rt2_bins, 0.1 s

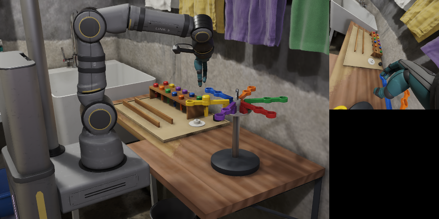R 407 -35 273, -1 1 -100, 66 75 0, 33, tips 12 16 105, 18 62 105, 4 63 105. Base. Camera -303 -1059 632, 46 82 -34, 87 -50 -3

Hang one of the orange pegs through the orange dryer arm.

0 135 144 125 128 128 128 148 128 128 128 128 128 128 128 128 128 128 128 128
